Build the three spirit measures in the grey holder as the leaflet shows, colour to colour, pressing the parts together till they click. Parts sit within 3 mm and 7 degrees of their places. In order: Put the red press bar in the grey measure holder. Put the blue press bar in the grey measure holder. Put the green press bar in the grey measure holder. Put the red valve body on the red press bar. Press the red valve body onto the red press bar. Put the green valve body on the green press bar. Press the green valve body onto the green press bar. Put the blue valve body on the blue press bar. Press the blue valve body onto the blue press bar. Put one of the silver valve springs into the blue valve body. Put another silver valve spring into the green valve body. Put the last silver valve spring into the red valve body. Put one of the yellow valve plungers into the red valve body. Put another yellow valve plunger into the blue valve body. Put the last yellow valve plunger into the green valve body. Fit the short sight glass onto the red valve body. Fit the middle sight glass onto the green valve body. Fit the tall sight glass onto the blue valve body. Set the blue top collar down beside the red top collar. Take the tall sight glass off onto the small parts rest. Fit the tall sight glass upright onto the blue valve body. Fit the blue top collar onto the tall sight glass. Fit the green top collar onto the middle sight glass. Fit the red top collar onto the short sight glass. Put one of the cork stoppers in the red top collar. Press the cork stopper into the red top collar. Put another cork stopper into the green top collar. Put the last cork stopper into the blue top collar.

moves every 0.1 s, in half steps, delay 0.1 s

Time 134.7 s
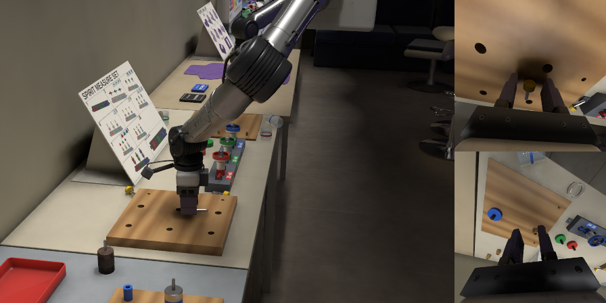C521 R518627764500600500545500411029e578548807 L481664578502600500501500600044e517562530

L499506499
L500500500500502500500
L500500500500502500460
L500500500500500500460
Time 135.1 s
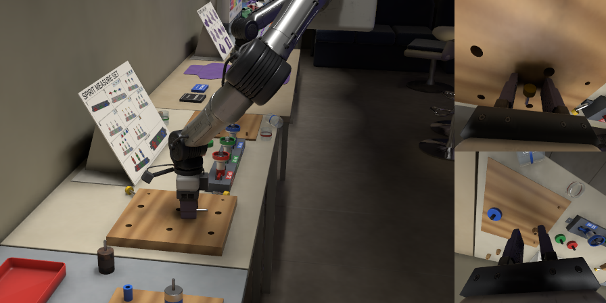C521 R518627764500600500545500411029e578548807 L481664578502600500501500600044e517563531

L500500500500500500460
hold
L500500500500500500460
hold
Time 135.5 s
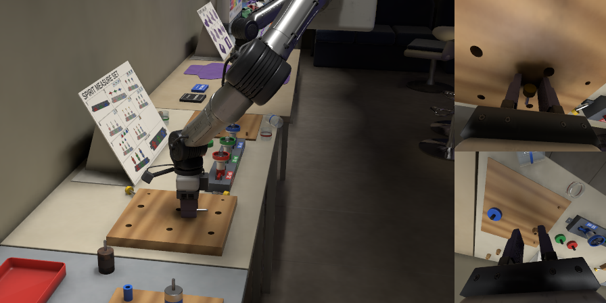C521 R518627764500600500545500411029e578548807 L481665578502600500501500600023e517563531

hold
hold
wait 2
L503474508500500506500
L505450521499500516500
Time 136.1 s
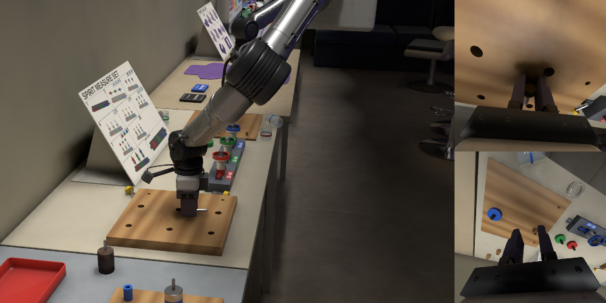C521 R518627764500600500545500411029e578548807 L481664578502600500501500600020e518562530

L511444544500498535500
L517446569501498551500
L521450583502498559500
L519454587502498565500
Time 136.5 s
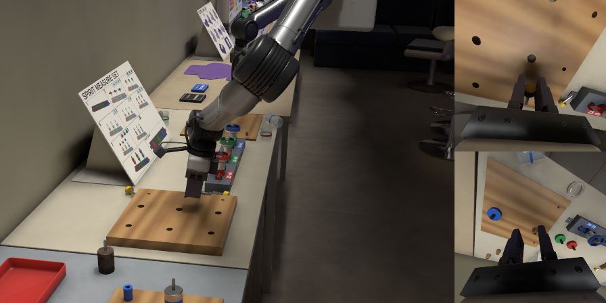C521 R518627763500600500545500411029e578548807 L484652589473596499500501600020e524563527

L519454590502500568500
L522452593500498569500
L524452591500498569500
L525450593500498569500
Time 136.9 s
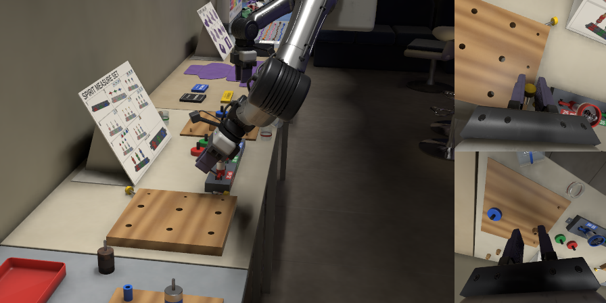C521 R518627763500600500545500411029e578548807 L488642608430572499499500600020e531578536

L528448593499498571500
L529448591499498571500
L531458587500498566500e518568589
L530474581499498559500e511558590
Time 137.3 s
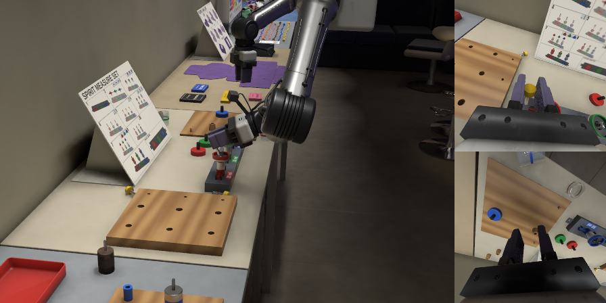C521 R518627764500600500545500411029e578548807 L494630628404528498498500600020e536595553

L521502559497500544500
L512528534499500524500
L505526510500500511500
hold
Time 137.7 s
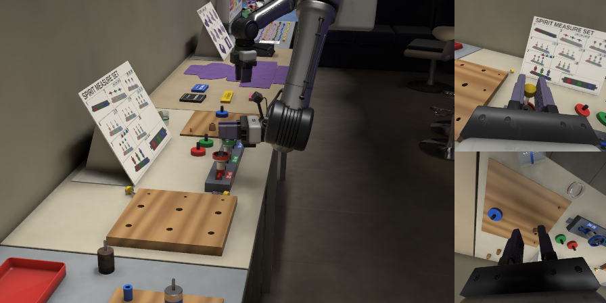C521 R518627764500600500545500411029e578548807 L498632638400500497497500600020e538601565

L500502500
hold
hold
L500510500
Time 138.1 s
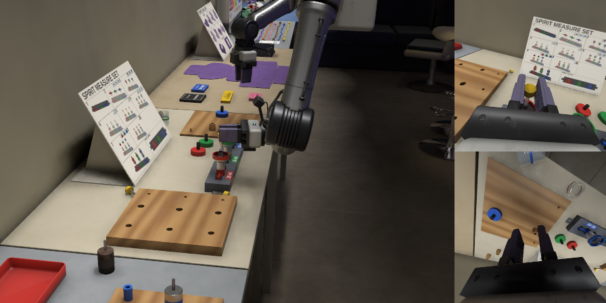C521 R518627764500600500545500411029e578548807 L498633638400500497497500600020e538601565

L500522500499500501500
L500530500
L500532500
L500534500
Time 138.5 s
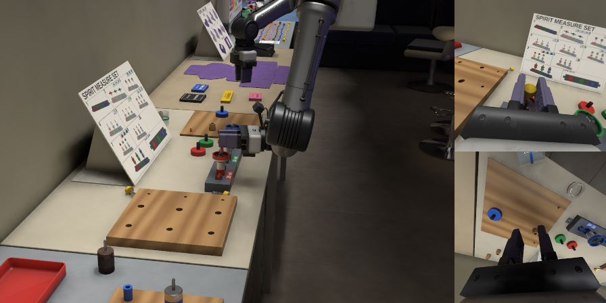C521 R518627764500600500545500411029e578548807 L498638638400499497497501600020e539603567

L501532501
L500522500
hold
hold
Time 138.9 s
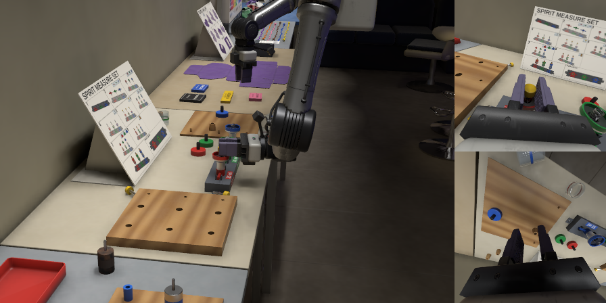C521 R518627763500600500545500411029e578548807 L498643638400499497497500600020e540604569

hold
L500500500500500500517
hold
hold
hold
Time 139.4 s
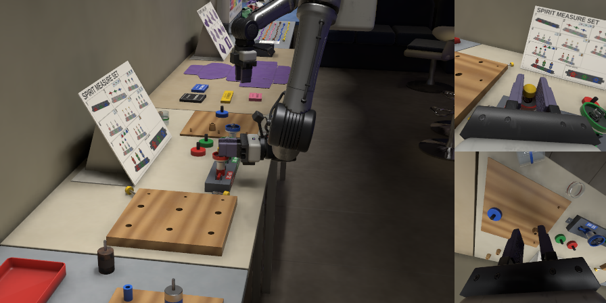C521 R518627764500600500545500411029e578548807 L498643638400499497497500600033e540604569

hold
hold
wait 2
L500472500500500500507
L497444500501498499500
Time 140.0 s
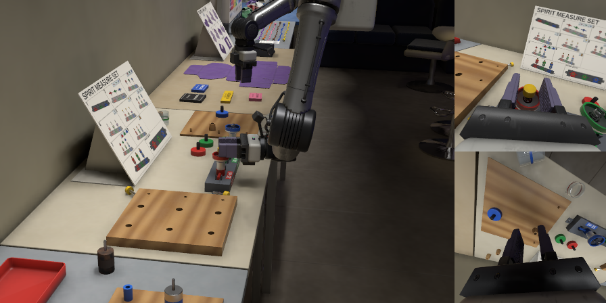C521 R518627764500600500545500411029e578548807 L498641639400499497497500600037e540603568

L483428492501484490500e487490482
L467430485501468479500e504500496
L453464480506456467500e539516520
L448506473510446463500e554528545
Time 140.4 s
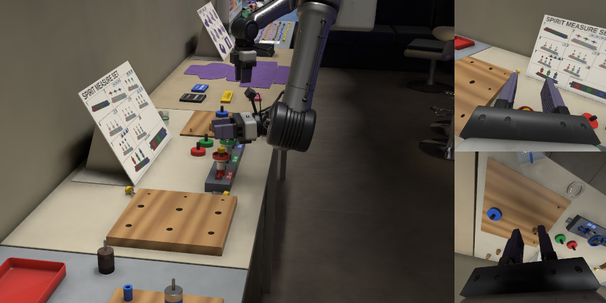C521 R518627763500600500545500411029e578548807 L491628636404515476476500597044e542603567

L448526473516442463500e554532568
L448530473519442463500e552532585
L450532474522442465500e541526597
L450534474526442467500e517520601
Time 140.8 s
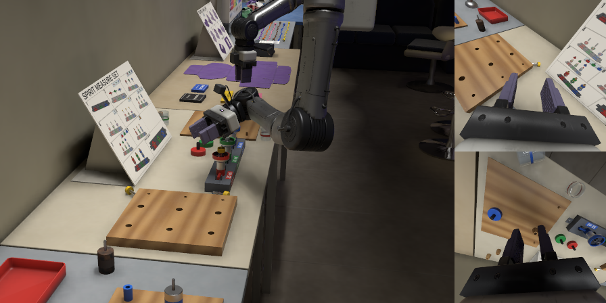C521 R518627763500600500545500411029e578548807 L480634630430544444438500578044e552610585

L450532477530442471500e499512603
L450532480532442475500e484506604
L450532483536442479500e466498591
L449530484539442482500
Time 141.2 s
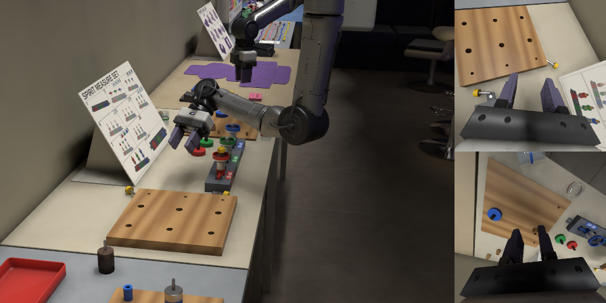C521 R518627764500600500545500411029e578548807 L469641625468569435410500544044e549611605

L447528486541442486500
L449528487539444490500
L449528490541444495500
L446526490541444500500
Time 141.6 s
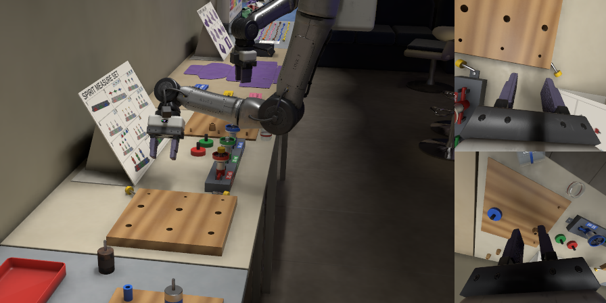C521 R518627764500600500545500411029e578548807 L457648622499588453400500502044e535608617

L443524490541444506500
L440524490541444509500e444478507
L440526490540444513500
L442526489534446516500
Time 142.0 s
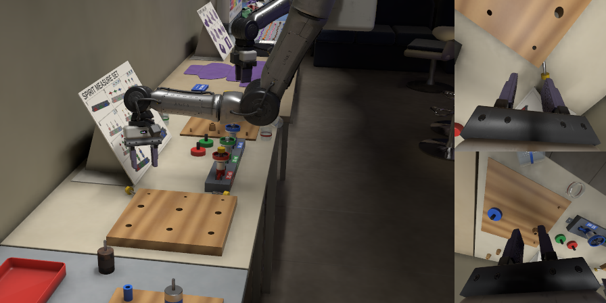C521 R518627764500600500545500411029e578547807 L445653620507599484408500460044e523603620

L455530493527458515500
L469530495519470512500
L484518496507484507500
L494506497
